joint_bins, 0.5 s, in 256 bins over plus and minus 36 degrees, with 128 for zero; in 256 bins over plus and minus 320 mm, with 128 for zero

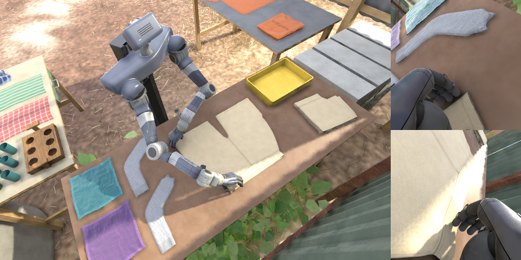R joints 35 65 -54 37 83 -57 -86, 710 -304 820, 37 -11 -92, 47 88 9, 56, tips 15 11 124, 21 82 126, 4 82 125, -12 82 122, -28 85 109. L joints -15 51 -64 82 66 -76 -36, 271 -204 820, 1 4 -100, 47 88 4, 56, tips 15 -12 124, 21 -83 126, 4 -82 125, -12 -83 121, -27 -85 109. Torso joints 520. Base. Camera 791 -654 1959, -33 43 -84, 86 50 -9

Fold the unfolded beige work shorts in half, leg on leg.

127 127 129 126 128 129 126 148 128 128 128 128 128 128 128 128 128 128 128 128 128 128 128 129 126 127 127 127 130 126 148 128 128 128 128 128 128 128 128 128 128 128 128 128 128 128 128 128 128 128
